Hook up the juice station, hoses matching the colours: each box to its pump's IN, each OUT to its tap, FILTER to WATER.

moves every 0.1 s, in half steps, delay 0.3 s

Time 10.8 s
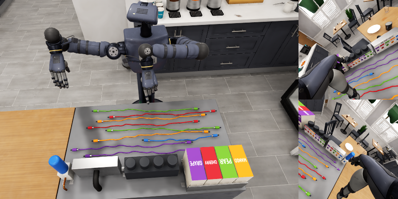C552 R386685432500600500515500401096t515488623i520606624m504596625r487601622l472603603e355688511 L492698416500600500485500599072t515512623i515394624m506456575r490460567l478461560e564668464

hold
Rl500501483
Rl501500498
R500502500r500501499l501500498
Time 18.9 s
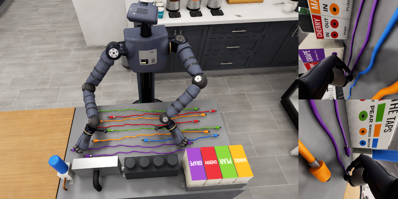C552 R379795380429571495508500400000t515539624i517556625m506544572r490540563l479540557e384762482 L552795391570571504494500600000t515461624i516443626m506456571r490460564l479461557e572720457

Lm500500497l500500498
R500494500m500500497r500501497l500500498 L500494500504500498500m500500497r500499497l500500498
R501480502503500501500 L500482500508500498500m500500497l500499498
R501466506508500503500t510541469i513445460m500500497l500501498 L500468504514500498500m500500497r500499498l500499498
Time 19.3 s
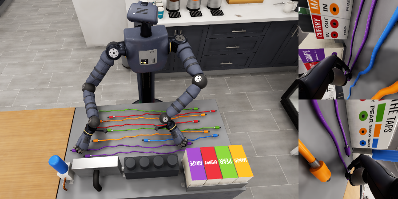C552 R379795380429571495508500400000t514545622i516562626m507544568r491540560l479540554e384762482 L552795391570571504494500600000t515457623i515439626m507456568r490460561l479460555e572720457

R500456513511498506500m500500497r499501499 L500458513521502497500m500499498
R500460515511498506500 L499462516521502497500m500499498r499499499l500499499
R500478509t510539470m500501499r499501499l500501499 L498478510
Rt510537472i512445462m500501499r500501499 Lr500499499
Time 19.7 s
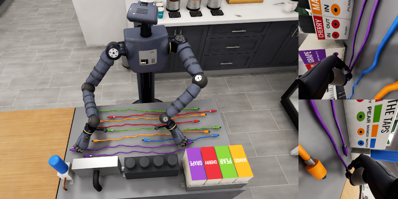C552 R379791381429570496508503400000t513547621i516564626m507544565r491541558l479540552e384761481 L552791391571570508494495600000t515457623i515439626m507456564r490459558l478459552e572717456

R498500501t508532479i510449470m500501499r500501498l500501499 Lr500499499
Rt507526485i508455477m500501498r500501498l500501498
Rt506519491i507462484
Rt505516492i505465486r500502499
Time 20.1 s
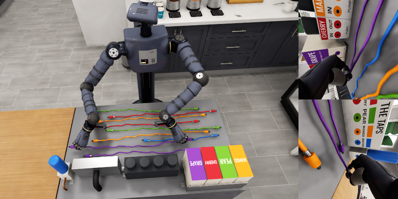C552 R379786383427568499509508401000t513548621i516564626m507545563r490542556l478542551e382759480 L551786393572568514495486599000t515457623i515439626m507455562r490458556l478458551e573714456

Rm500500501r500501500l500500501 L503500501
hold
hold
hold
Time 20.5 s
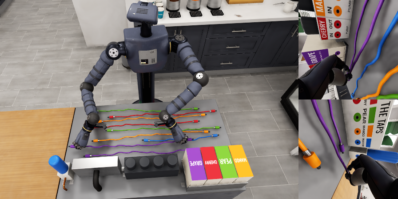C552 R379786383427568499509508401000t513544622i516561627m507546561r490543554l478543549e382759480 L551786393572568514494486599000t515457623i515439626m507455562r490457556l478458551e573714456

hold
R499482527508496503500 L499482527514504498500
R497466556517492503500t504520492i504470487r500500501l501499501 L497466556530510497500t508456468i512552464
R495464579521490503500t505522491i505470486 L496464581535512499500t508458470i512551466e536462512
R494472593524490504500t505526488i505466483 L493474596535512499500t507459472i511550468e535468513
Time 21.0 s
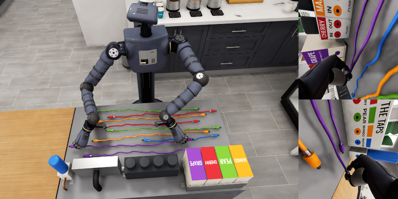C552 R379786383427568499509508401000t513542623i517560627m507545562r490544555l477543550e382759480 L552786393572568514494486599000t515457623i515439626m507455562r490457556l478458551e573714456

R494482602526492503500t506530484i507463480e471478529 L494484602534510497500t507459473i511549469e530478513
R493488604526494503500t507534482i508460477e450454554 L492490603532508498500t507460474i511548470e526486512
R494496606523496503500t508537478i509458473 L493496604530504499500e525496511
R492494607522498505500t509540476i510455470 L492496607526500499500t507461475i511547471e519500509
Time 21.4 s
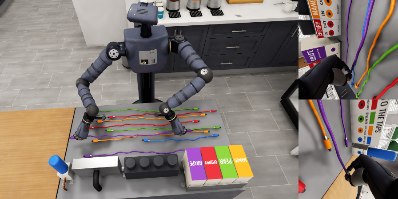C552 R378780398425566503515522404000t512541623i516558627m507545562r490543556l478542551e373754488 L551780409574563523502464593000t515457623i515439626m507455562r490457556l478458551e579708458

R495498608524500504500 L493498609525500497500
R494494606524500504500t509538476 L494494606522502496500
R494490602526494508500e472450548 L492490603522506494500i510547472e489456496
R498484591525488511500 L491486595521512493500e475438489
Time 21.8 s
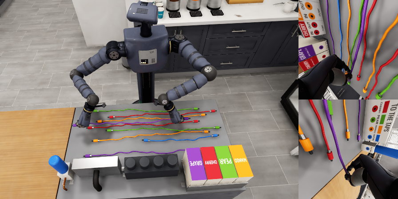C552 R377778420423562511518538409000t513542623i516559627m507546562r490543556l478542551e363743500 L549778431576557532505445584000t515457623i515439626m507455562r490457556l478458551e584706461

R502482561520480515500 L489480562516520491500e471458489
R504480529516474517500 L487480528510528489500
R512482501511468515500 L489482501503532488500
R513486485506466513500 L490488483499534489500
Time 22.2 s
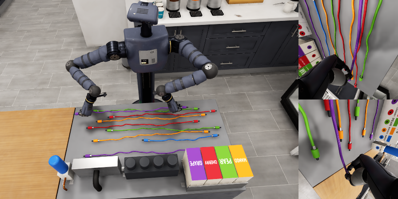C552 R376776441419555518519554418000t513543623i516560627m507546562r490543556l478542551e357733510 L548776453579549536507433574000t515458623i516440626m507455562r490457556l478458551e583700461

R513490476505464511500 L487490473499536494500
R515492471503464507500 L486490469498538496500t506461476
R518492463503464505500 L483492464496538500500
R522494457502462504500 L484494457494538501500
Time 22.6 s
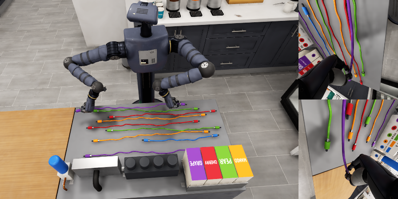C552 R377772443411545502530563428000t513543623i516560627m507546562r490543556l478542551e355728511 L545772454589541519518429569000t515458624i516440626m507455562r490457556l478458551e577696458

R524496452501462502500 L481496449495538503500
R525498449500464500500 L480498447494538505500
R528498445499464498500e498450468 L478498444492536506500
R529500443499462498500e499420454 L475498441493536508500
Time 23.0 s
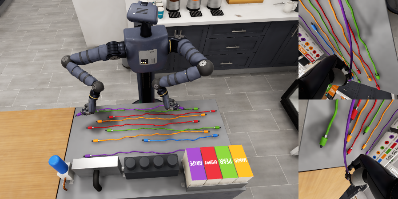C552 R381770434411541479545566440000t513543623i516560627m507546562r490543556l478542551e354722508 L542770445592539492535431563000t515458624i516440626m507455562r490457556l478458551e575693458

R532500441499462498500e509392443 L471500438493536508500
R536502439498464496500e518404439 L471502438493536510500
R539502440498464496500 L470502439493536510500
R538504445499464494500 L468500440492536512500
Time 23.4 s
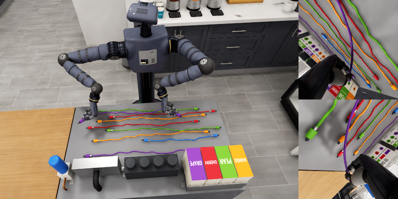C552 R387770422420540456559566454000t513543623i516560627m507546562r490543556l478542551e354711501 L537770432584542466554435554000t515458624i516440626m507455562r490457556l478458551e577691459

R537502447499464494500 L467500443492536512500
R537500447497464495500 L464500446495536513500
R539500451497464493500 L462500447495536513500
R541500455498464492500 L461502450495536513500
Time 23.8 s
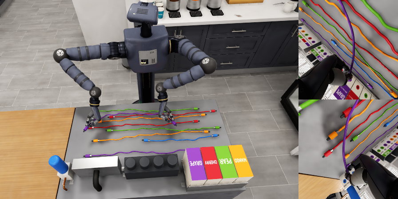C552 R396771409435542436570565471000t513543623i516560627m507546562r490543556l478542551e358694490 L530770418569545443571442541000t515458624i516440626m507455562r490457556l478458551e580691461

R541500459500464491500 L461502454496536515500
R541500461499464489500 L460500457499536516500
R542500463499464489500 L457500458499536516500
R546500466501466488500 L453500460499536516500
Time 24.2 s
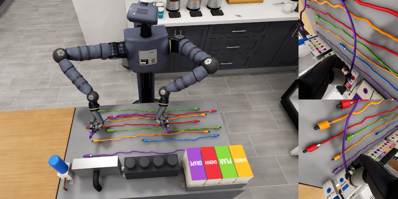C552 R405771398456543421579561490000t513543623i516560627m507546562r490543556l478542551e362689483 L521771406548547426584450523000t515458624i516440626m507455562r490457556l478458551e583693462

R550498466502468486500 L448500460501534517500t506461475
R557498467506472484500 L441500459503528521500
R565498470511490482500 L430500462508512523500
R569500473518508481500 L425500466515494522500
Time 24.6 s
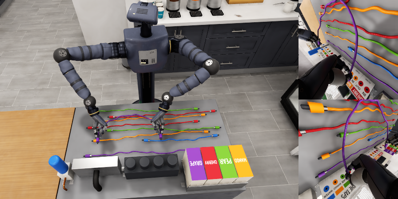C552 R415771390481546413583555511000t513543623i516560627m507546562r490543556l478542551e368682475 L510771396522550416592460500000t515458624i516440626m507455562r490457556l478458551e585695462

R563502480520520482500 L432500472520484519500
R554502484523522483500 L443502478523482516500
R544504486524522480500 L453504480523482516500e442494485
R538508482523520478500 L460510481523482516500e449510486
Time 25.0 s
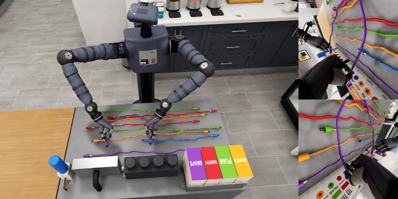C552 R429771383494554416588542522000t513543623i516560627m507546562r490543556l478542551e379677463 L496771388506557418596475490000t515458624i516440626m507455562r490457556l478458551e576697458

R530518479521518475500 L469518477520484515500e457518489
R522524472519514474500e533522467 L475526470518488511500e460526490
R512532468514510474500e515542471 L484532466513492509500e470544492
R506534466511506475500e506552475 L490532465508494507500e484558494
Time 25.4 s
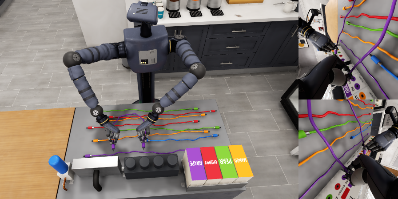C552 R439773380491569428596526513000t513543623i516560627m507546562r490543556l478542551e392673455 L485773383508571430599488500000t515458624i516440626m507455562r490457556l478458551e563696454

R502530471506502480500e506546480 L499530470504496505500
R502520479503500488500e524522480 L503522477
R500508491499500494500e525504486 L503512488
R501500497e511500495 L501504497
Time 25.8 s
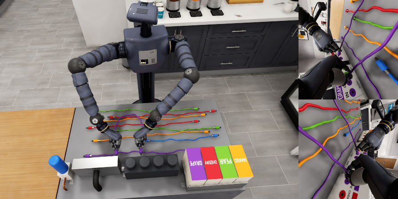C552 R443780374499578438600506507000t513543623i516560627m507546562r490543556l478542551e397681448 L481780377508578438600495506000t515458624i516440626m507455562r490457556l478458551e556705452

hold
hold
hold
hold
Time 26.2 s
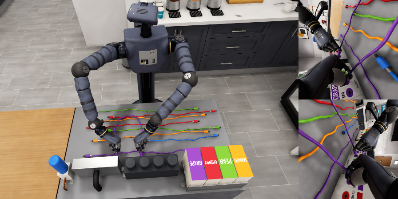C552 R443783371504579439600500507000t513543623i516560627m507546562r490543556l478542551e401683445 L482783373507579439600496506000t515458624i516440626m507455562r490457556l478458551e555711452

L503498497
L504498494
L502500495
hold
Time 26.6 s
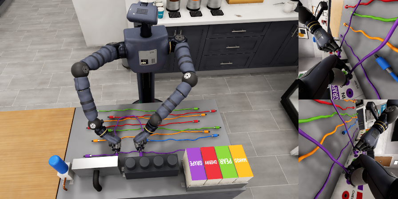C552 R443783371504579438600500507000t513543623i516560627m507546562r490543556l478542551e401683445 L481783373507579439600496506000t515458624i516440626m507455562r490457556l478458551e555711452

hold
hold
L500498500
R500498500
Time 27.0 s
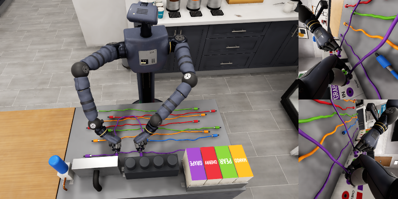C552 R443783371504579438600500507000t513543623i516560627m507546562r490543556l478542551e401683445 L482783372507579439600496506000t515458624i516440626m507455562r490457556l478458551e555712452

Re500502504 L500498500e502502499
Re499504507 Le504506500
Re498506510 L501498502e506508499
Re498506510 Le506508499
R501498502e499508512 Le507512501
Re498510514 Le507514501
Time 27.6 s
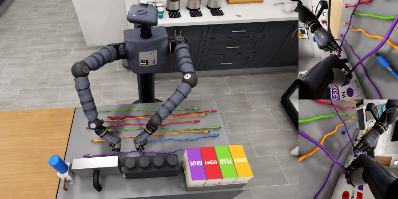C552 R443783371504579438600500507000t513543623i516560627m507546562r490543556l478542551e401684446 L482783372507579439600495506000t515458624i516440626m507455562r490457556l478458551e555712452

Re498512514 Le507516501
Re498512514 Le505518502
Re498514514 Le505518502
Re498516514 Le505518502
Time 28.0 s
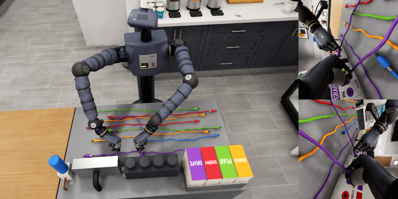C552 R443782371504579438600500507000t513543623i516560627m507546562r490543556l478542551e400686448 L482783372507579439600496506000t515458624i516440626m507455562r490457556l478458551e557715452

Re498516514 Le505518502
Re500516513 Le503518503
Re500516513 L500500500e503518503
Re499514512 Le503516501
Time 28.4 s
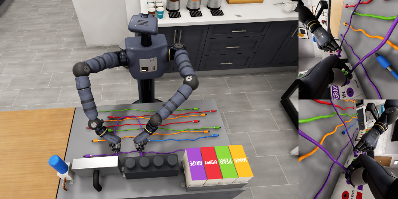C552 R443782371504579438600500507000t513543623i516560627m507546562r490543556l478542551e399689452 L482783372508579439600495506000t515458624i516440626m507455562r490457556l478458551e558719453

R500500500e500510509 Le501512502
R500502500e500508504 L500500500
Re499506503
hold
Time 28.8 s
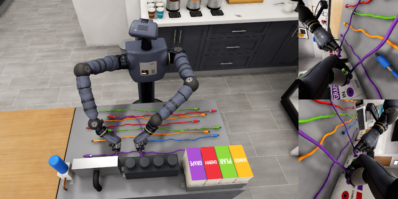C552 R443782371504579438600500507000t513543623i516560627m507546562r490543556l478542551e399693454 L482783372507579439600496506000t515458624i516440626m507455562r490457556l478458551e559723453

hold
hold
R497506499 L501502502
R494512496e490514498
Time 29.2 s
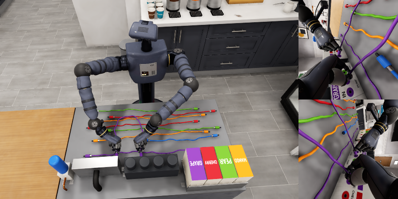C552 R443782371504579439600500507000t513543623i516560627m507546562r490543556l478542551e399694455 L482783372507579439600496506000t515458624i516440626m507455562r490457556l478458551e559724453

R496510495e490514498 L501502497
R498504496e493510499 L498500492
R501500493e495508498 L500500491
R500498491e497508497 L501500493
R502498490e498508496 L503500492
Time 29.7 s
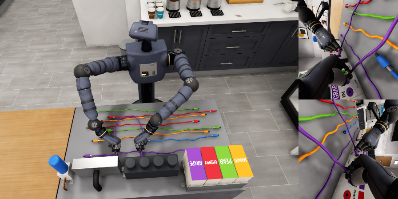C552 R442784370504579438600500507000t513543623i516560627m507546562r490543556l478542551e398696455 L482783372507579439600496506000t515458624i516440626m507455562r490457556l478458551e559724453

R503500492e498508496 L502500490
R500502491e498508496 L503500492
R499500489e498508496
hold
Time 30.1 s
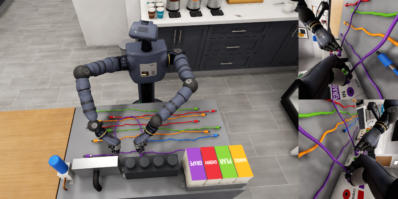C552 R442784369504579438600500507000t513543623i516560627m507546562r490543556l478542551e397698454 L482783371507579439600496506000t515458624i516440626m507455562r490457556l478458551e558725453

hold
R499502494500502500500
hold
R500502491 L503502492
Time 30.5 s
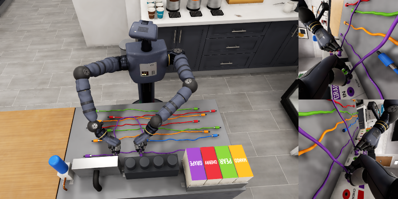C552 R442784368504579439600500507000t513543623i516560627m507546562r490543556l478542551e397699454 L482783370507579439600496506000t515458624i516440626m507455562r490457556l478458551e558726453

R500502485 L506502484
R500504476e504514489 L511502475
R497504466e502522486 L513504465
R495506460e502524486 L514504458
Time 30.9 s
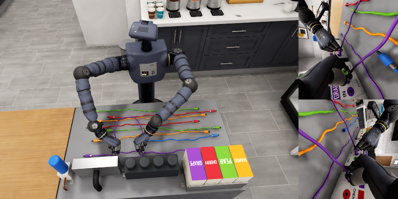C552 R442784368504579439600500506000t513543623i516560627m507546562r490543556l478542551e397699454 L482783370507579439600496506000t515458624i516440626m507455562r490457556l478458551e558726453

R495502456e505522487 L518506452
R496504453e507520486 L518508452
R497508460t507535478 L519506456
hold
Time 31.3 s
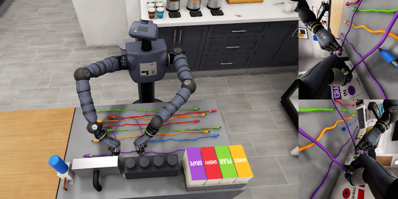C552 R442784366504579439600500507000t514544622i517561627m507546562r490543556l478542551e397702452 L483782368507579439600496506000t516458624i516440626m507455562r490457556l478458551e556730452

L517508457
hold
hold
R497504475 L514506469
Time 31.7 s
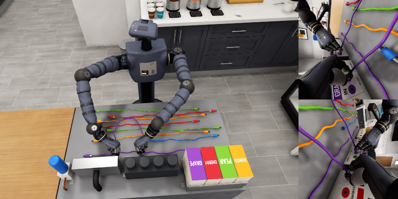C552 R442784365505580440600500508000t515545622i517561627m507546562r490543556l478542551e397704451 L483782367506580440600496504000t518457623i517440626m507455562r490457556l478458551e554732452

R499502487 L509504482
R501500497 L507504490
R500500504 L505502496
R502498504 L505500496
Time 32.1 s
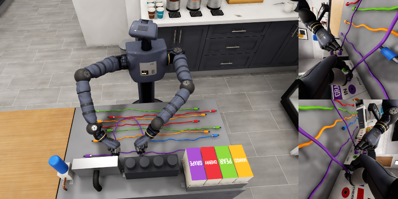C552 R442784365505579439600500508000t515545622i517561627m507546562r490543556l478542551e397704451 L483782367506579440600496504000t518457623i517440626m507455562r490457556l478458551e555731452

hold
hold
Ri510453471m500500501 L505500496t504463477i509546472
R502498504t506525487i507462481m500499503r500499502l500499501 L505500497t502473485i507537481m500500502r500501502l500501501
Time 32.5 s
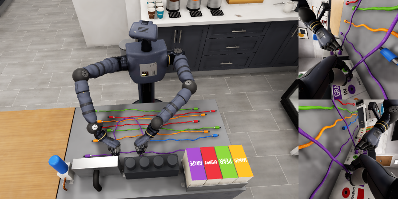C552 R442784365504579439600500506000t513545622i516561627m507546562r490543556l478542551e395702453 L483783367507579439600496506000t517457623i516440626m507455562r490457556l478458551e557728452

R502496504t503504497i502483493m500497505r500497504l501498505 L504498498t499494496i502516494m500501507r500501503l501501503
R500490504t502489502i500499498m500499507r500499506 L504492500t498509501i500500499m500500507r500502508l501502507
R497478508t503487502i500501499m500500505r500499504l501499506 L508480503t498511501i500497499m499501509r500501505l501502506
R494464516498502501500t503488502i500502499m500500503l500499504 L512466512500496500500t498510501
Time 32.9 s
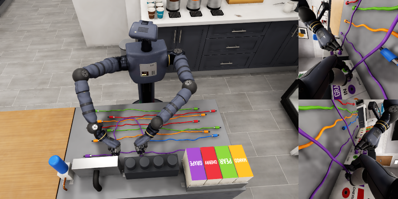C552 R442784365504579439600500506000t513544622i516561627m507545563r490543556l478542551e394702453 L483783367507579439600496506000t517457623i516440626m507455563r490458556l478458551e557728453

R488456532498508501500t501494501m499500502r500500502 L519456531498490501500t499505501i499497500r500500502l500500502e526438512
R483456545500516500500t500499500m499500502r500500502l500500502 L526458547498484501500t500501500i499499500l500500502e532412522
R476460557499524498500m500500502 L545466559498476501500r500500502e544408533
R468468565497530499500m500500502r500500502 L560476567498470501500r500500502e560436534
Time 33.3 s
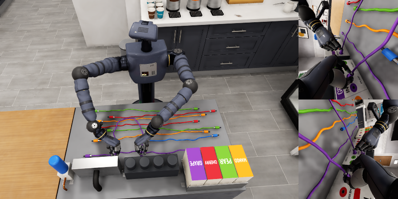C552 R442780367503579438600500506006t515532624i516562625m507544570r490541562l479539558e394699455 L484779368508579439600496507005t515468624i516439625m506456573r490459563l479461558e559725453

R465478562498536501500t500501500m500500502 L571482562498464501500e570470532
R463486554498538501500m500500502r500499501 L573486554498462501500e566488529
R464494545496538502500r500499501 L575492543498462501500e555490528
R463496539496538502500 L574498536497462499500e547492525
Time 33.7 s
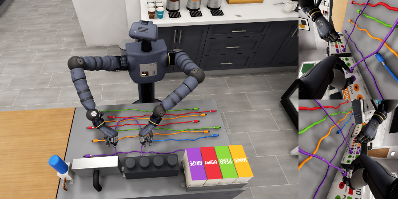C552 R436772378494578437599499490008t515531624i516563625m506543572r490541564l478539560e387689468 L493772380517578439597496523007t515469624i515438625m506456574r490460565l479461560e569708459

R461498535499538503500 L573500534497460499500e539494522
R462500533499538503500 L576500531497460499500e534492522
R465502529497538503500 L579504527497462499500
R466504527496538502500 L577506524497462497500
